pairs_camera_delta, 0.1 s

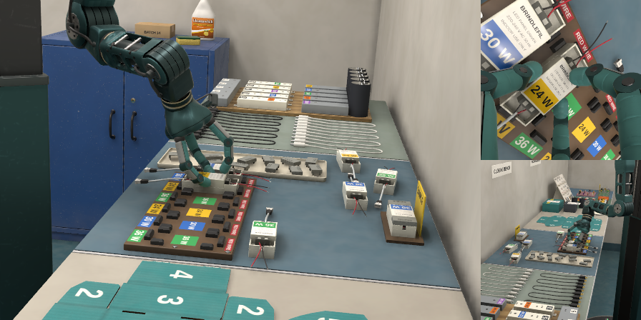R -51 24 1362, 45 87 19, 33 3 -94, 38, tips 0 -31 152, 17 10 148, -27 15 152. Base. Camera 462, 5 -96 -28

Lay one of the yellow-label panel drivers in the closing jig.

position x=+0 y=+0 z=+0 rotation rx=+0.0 ry=+0.0 rz=+0.1 grip=+3 thumb thumb_x=+0 thumb_y=-2 thumb_z=+0 index index_x=+2 index_y=+1 index_z=+0 middle middle_x=-2 middle_y=+1 middle_z=+0 | base forward=+0 left=+0 turn_left=+0.0
